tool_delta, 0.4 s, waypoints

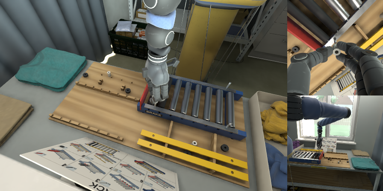R 45 481 350, 1 100 -5, 37 -5 -93, 5, tips 0 -15 176, 15 12 178, -15 13 178. Base. Camera 653, 0 81 59, 100 0 0

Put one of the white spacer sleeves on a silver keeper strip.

R508500512500497500495t500506498i500495498m500495498 B500500500
